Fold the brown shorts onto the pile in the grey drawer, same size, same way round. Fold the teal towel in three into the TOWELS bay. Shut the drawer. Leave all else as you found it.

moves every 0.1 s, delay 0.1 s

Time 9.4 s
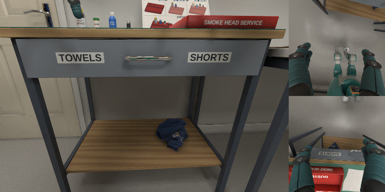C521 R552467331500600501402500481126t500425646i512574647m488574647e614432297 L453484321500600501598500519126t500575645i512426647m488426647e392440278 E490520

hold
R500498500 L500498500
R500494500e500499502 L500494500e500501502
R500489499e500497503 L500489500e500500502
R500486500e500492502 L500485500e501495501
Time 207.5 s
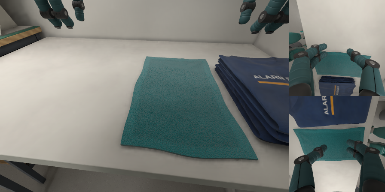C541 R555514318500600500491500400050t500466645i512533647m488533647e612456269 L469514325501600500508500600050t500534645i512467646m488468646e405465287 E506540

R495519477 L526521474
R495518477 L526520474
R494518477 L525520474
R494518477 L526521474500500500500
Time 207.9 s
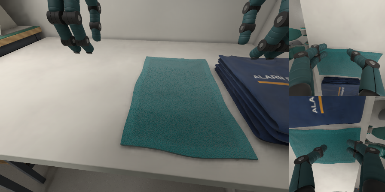C541 R552522308500600500491500400050t500466645i512533647m488533647e615459267 L481523314500600500508500600050t500534645i512467646m488468646e410471289 E506540

R495519477 L526521474
R495519477 L526520474
R494519477 L526520474
R494520477 L524521474
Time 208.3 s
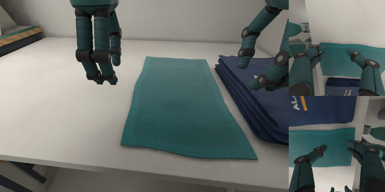C541 R550530298500600500491500400050t500466645i512533647m488533647e617463265 L492532303500600500508500600050t500534645i512467646m488468646e419478291 E506540

R495525476 L519524473
R496531476 L513526474
R496534476 L511528475
R496533478e500518498 L510528478
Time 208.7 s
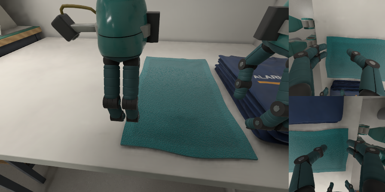C541 R548543287501600500491500400050t500466645i512533647m488533647e618471264 L500543291500600500508500600050t500534645i512467646m488468646e425486292 E506540

R497528487500500501500e499514499 L505526486
R499522495 L501521495
R500513500 L500513500
hold
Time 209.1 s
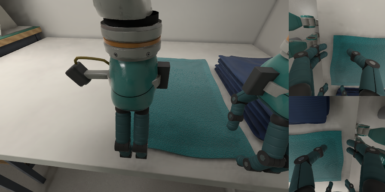C541 R547554283500600500491500400050t500466645i512533647m488533647e617476264 L502554287500600500508500600050t500534645i512467646m488468646e427491290 E506540

L500500500
hold
hold
R500501500 L500501500
R500502500 L500502500
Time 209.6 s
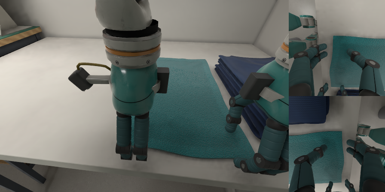C541 R547554283500600500491500400050t500466645i512533647m488533647e617476264 L502554287500600500509500600050t500534645i512467646m488468646e427492290 E506540

R500503500 L500503500
R500503500 L500503500
R500503500 L500503500
R500503500 L500503500
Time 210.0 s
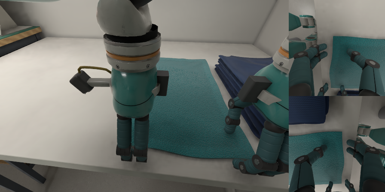C541 R547556283500600500491500400050t500466645i512533647m488533647e617477264 L502556287500600500509500600050t500534645i512467646m488468646e427492290 E506540

R500503500 L500503500
R500503500 L500503500
R500503500 L500503500
R500503500 L500503500
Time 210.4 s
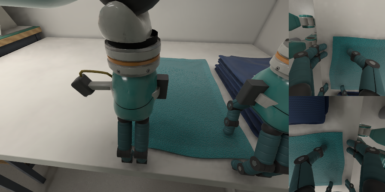C541 R547557283500600500491500400050t500466645i512533647m488533647e617478264 L502557287500600500509500600050t500534645i512467646m488468646e427493290 E506540

R500503500 L500503500
R500503500 L500503500
R500504499 L500503500
R500503499
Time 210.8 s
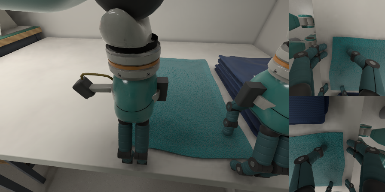C541 R547558283500600501491501400049t500466645i512533647m488533647e617479264 L502558287500600501509499600049t500534645i512467646m488468646e427493290 E506540

Rt500499501 Lt500500501
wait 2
Rt500504501i500495500m500494500 Lt500495500i500504500m500505500
Rt500505500
Ri500495500m500494500 Li500504500m500505500
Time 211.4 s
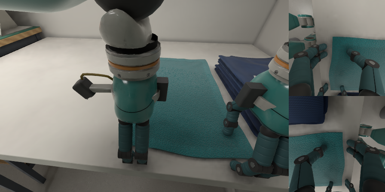C541 R547558283500600501491501400047t500467646i512531647m488531647e617479264 L502558287500600501508499600046t500533645i512469646m488470646e427493290 E506540

R500502499t500505500i500495500m500494500 Lt500495500i500504500m500505500
Rt500505500i500495500m500494500 Li500504500m500505500
Rt500505500i500495500m500494500 Lt500495500i500504500m500505500
Rt500505500i500495500m500494500 L499502499i500504500m500505500
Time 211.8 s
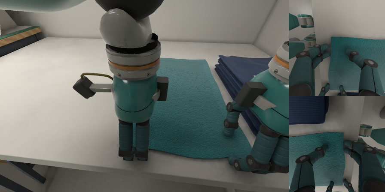C541 R547557283500600501491501400037t500470645i512525647m488524647e617479264 L502558287500600501509499600038t500529645i512473646m488476646e427493290 E506540

Rt500505500i500495500m500494500 Lt500496500i500504500m500505500
R501503499t500505500i500495500m500494500 Lt500496500i500504500m500505500
Rt500505500i500495500m500494500 Lt500496500i500504500m500505500
Rt500505500i500495500m500494499 Lt500496500i500504500m500505500
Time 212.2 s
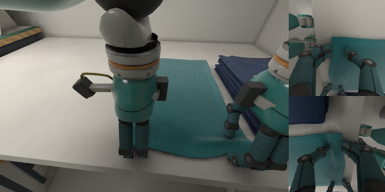C541 R547557283500600501491501400026t500475645i512519647m488517647e617478264 L502558287500600501509499600029t500526645i512478646m488481646e427493290 E506540

Ri500495500m500494499 L500503499t500496500i500504500m500505500
Rt500504500i500495500m500494500 Lt500496500i500504500m500505500
Rt500504500i500495500m500495500 Lt500496500i500504500m500505500
Rt500504500i500495500m500495500 Li500504500m500505500
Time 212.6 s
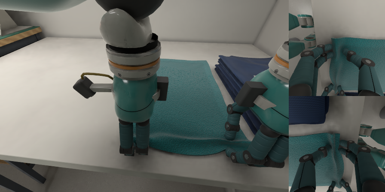C541 R547558283500600501491501400018t500478645i512514647m488511647e617478264 L502558287500600501509499600021t500522645i512482646m488486647e427493290 E506540

R500503499t500504501i500495500m500494500 Lt500496500i500504500m500505500
Rt500499501i500494500m500494500 Li500504500m500505500
Rt500499500i500494500m500493499 Lt500497501i500504500m500505500
Ri500494500m500492499 Lt500497501i500504500m500505500
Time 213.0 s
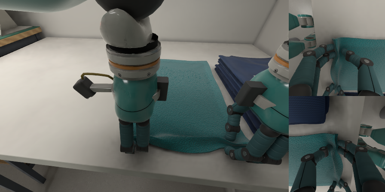C541 R547557283500600501491501400011t500480646i512508647m488507648e617478264 L502558287500600501509499600012t500519645i512487646m488492647e427493290 E506540

R500503499i500494499 L499503499t500496501i500504501m500505500
Rt500505499i500496498m500494497 Lt500495500i500504500m500506500
Rt500516495i500489494m500487493 L499503499t500501500i500505500
Rt500525489i500483490m500481488 Li500506500
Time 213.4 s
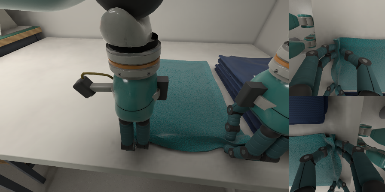C541 R547557283500600501491501400007t500479645i512503647m488503648e617479264 L502557287501600501509499600006t500516646i512491647m488496648e427493290 E506540

Rt500526488i500482490m500480489 L499503499i500505500
Li500506500
Rm500481489 Lt500495499i500504498m500506497
R501503500 Lt500485494i500511494m500513493
